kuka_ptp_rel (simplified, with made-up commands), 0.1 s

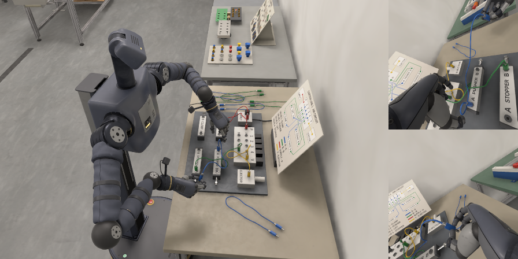R joints 39 62 -99 141 -38 -61 167, 369 -88 155, 37 82 -44, 90 -44 -6, 2, tips 18 34 106, 18 58 108, 6 45 63, -10 43 56, -22 42 51. L joints 9 64 -27 142 44 -68 23, 374 207 148, 3 6 -100, -82 57 1, 47, tips 15 -5 124, 15 -89 124, 7 -44 75, -10 -40 66, -21 -39 59. Torso joints 749. Base. Camera 649 -961 1250, -24 71 -66, 96 29 -4

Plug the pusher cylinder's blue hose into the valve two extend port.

R: PTP_REL {A1 -3.76, A2 1.23, A3 6.02, A4 -1.51, A5 -1.41, A6 5.85, A7 1.99}
R: GRIP(0.0)
L: PTP_REL {A1 5.06, A2 -5.26, A3 -1.96, A4 -1.32, A5 0.91, A6 -4.08, A7 0.71}
L: GRIP(47.5)
